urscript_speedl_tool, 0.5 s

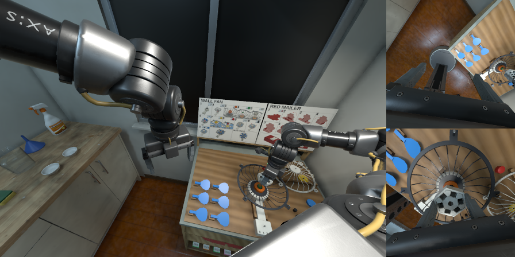R 367 605 349, 0 100 0, 65 0 76, 61. L -67 336 245, 0 100 0, 93 0 37, 110. Base. Head -22 39. Camera 1638, 0 63 78, 100 0 0

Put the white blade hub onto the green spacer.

speedl(in_tool([-0.001, 0.001, 0.044, 0.01, -0.01, 0.00]), a=5) # right
rq_move(137) # right
speedl(in_tool([0.000, 0.000, 0.000, 0.00, 0.00, 0.00]), a=5) # left
rq_move(0) # left
set_base([0.000, 0.000, 0.000])
set_head([0.00, 0.00])
